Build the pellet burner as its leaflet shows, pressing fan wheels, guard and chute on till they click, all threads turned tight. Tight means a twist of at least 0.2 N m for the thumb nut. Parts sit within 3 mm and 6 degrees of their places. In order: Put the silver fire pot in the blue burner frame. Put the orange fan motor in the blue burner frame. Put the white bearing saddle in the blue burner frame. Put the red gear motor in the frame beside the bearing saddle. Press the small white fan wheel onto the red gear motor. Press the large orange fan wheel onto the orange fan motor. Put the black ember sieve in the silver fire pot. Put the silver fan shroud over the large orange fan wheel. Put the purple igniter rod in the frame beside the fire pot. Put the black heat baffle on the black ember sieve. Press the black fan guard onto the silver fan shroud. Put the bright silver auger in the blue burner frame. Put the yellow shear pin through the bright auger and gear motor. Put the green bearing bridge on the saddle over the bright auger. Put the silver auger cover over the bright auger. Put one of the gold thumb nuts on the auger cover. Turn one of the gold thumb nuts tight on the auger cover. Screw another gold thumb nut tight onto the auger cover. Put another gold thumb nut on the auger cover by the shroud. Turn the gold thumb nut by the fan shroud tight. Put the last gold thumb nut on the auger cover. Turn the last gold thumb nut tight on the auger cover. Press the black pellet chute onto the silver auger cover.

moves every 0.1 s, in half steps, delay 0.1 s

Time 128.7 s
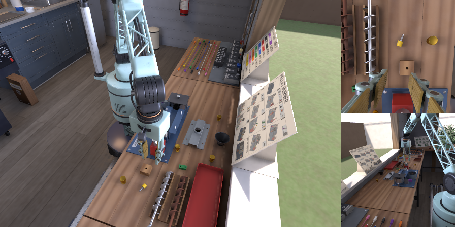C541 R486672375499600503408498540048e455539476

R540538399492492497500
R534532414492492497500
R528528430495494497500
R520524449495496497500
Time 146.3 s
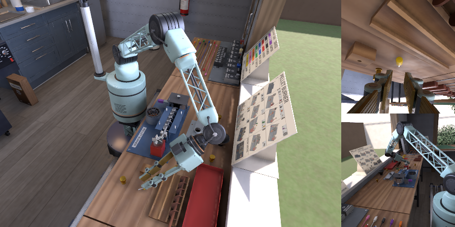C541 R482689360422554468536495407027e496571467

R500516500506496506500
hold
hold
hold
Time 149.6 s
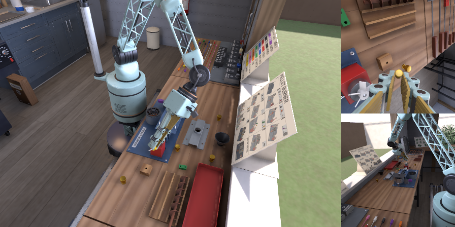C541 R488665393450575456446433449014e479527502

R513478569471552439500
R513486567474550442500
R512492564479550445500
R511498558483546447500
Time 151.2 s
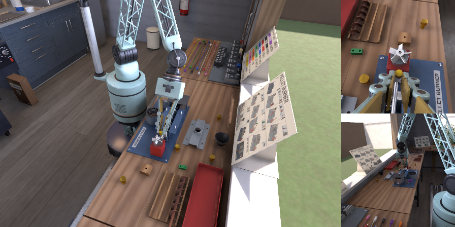C541 R494675422484585449405500531014e465511524

R501502498
R501504498
R501508498
R500508500
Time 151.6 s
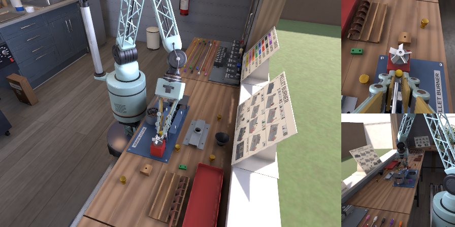C541 R494676422483585450405500531014e465511523

R500506500
hold
hold
R500506500
R500510500
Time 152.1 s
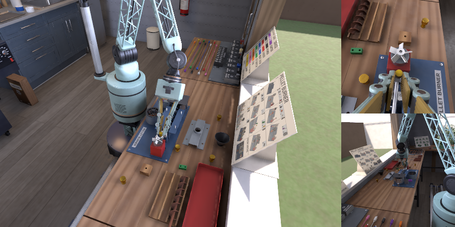C541 R494677422484585449405500531014e466512523

R500514500
R500512500
R500512500
R500512500
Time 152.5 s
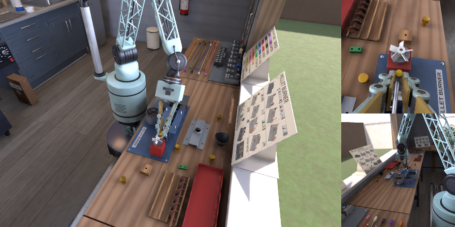C541 R494679422484585449405500531014e467512521

R500508500
hold
hold
R500500500500500500512
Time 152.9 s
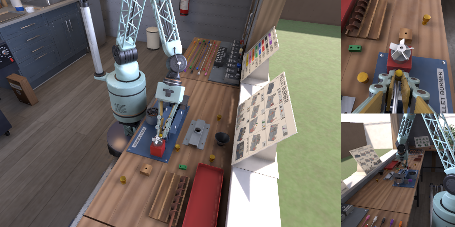C541 R495681421484585449405500531014e468513520

hold
hold
hold
R500496500
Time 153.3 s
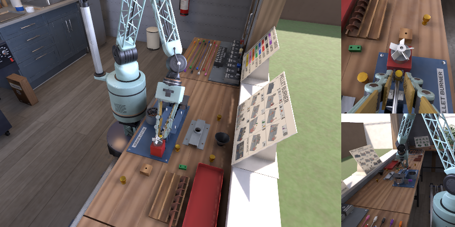C541 R494681422484585449405500531026e468513520

R500480500
R500462500
R503446495503500499500
R509444487506500499500
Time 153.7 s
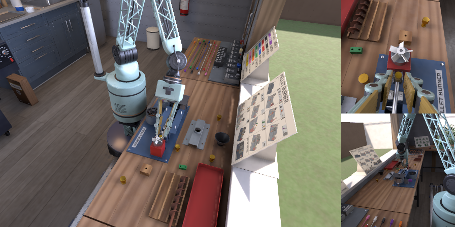C541 R494677422484585449405500531026e466512523

R518450473511498498500
R527466460518496498500
R538480448522496496500
R542492441526494494500
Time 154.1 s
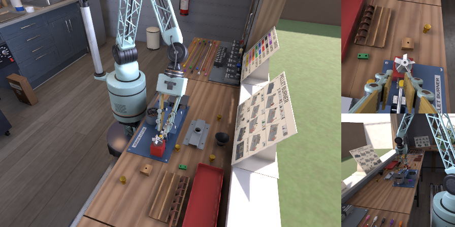C541 R498667417485588456404499529026e462510524

R545512441524494492500
R543534440524494492500
R544556438524492492500
R545570434526492491500
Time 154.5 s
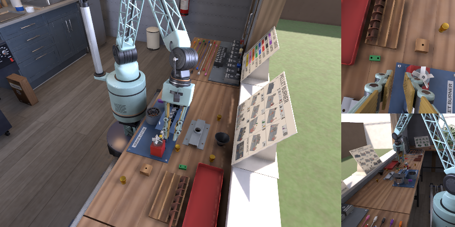C541 R507668405490596473403497526026e466518510

R544572438524494490500
R541568443521494490500
R531556454518494491500
R526550462513496492500
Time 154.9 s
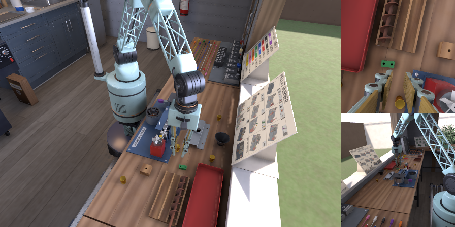C541 R516682392496600491402497521026e472534488

R518538473507496493500
R512528482503498495500
R505518489502500497500
hold
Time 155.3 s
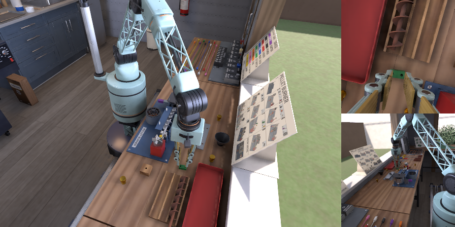C541 R520690386499600500402499518026e475545477

hold
hold
R500500500498500499524
hold
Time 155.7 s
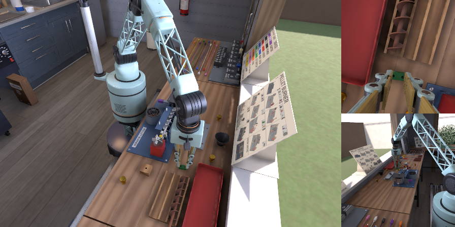C541 R520691386500600500402500518026e475546476

hold
hold
hold
hold
